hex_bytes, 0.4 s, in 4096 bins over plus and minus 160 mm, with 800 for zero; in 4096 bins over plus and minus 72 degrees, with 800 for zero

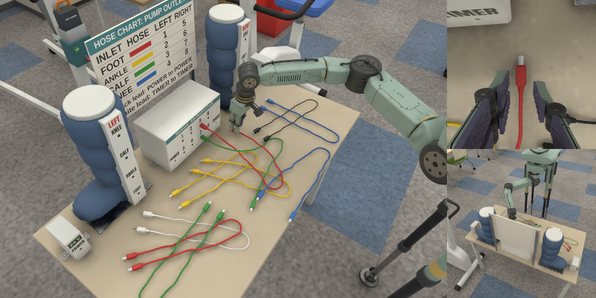R 69 863 874, -9 99 8, 64 0 77, 27. Base. Camera 913, 1 76 65, 100 -2 0

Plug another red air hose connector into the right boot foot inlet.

7DC7FD905800800800C5D800800800
